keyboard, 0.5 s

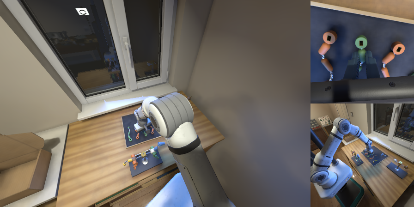R -85 724 380, 0 100 0, -83 0 -56, 12. Base. Head 52 47. Camera 1547, 0 73 68, 100 0 0

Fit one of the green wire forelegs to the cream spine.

> d38 r79 w14 k8 e22 j12 x12
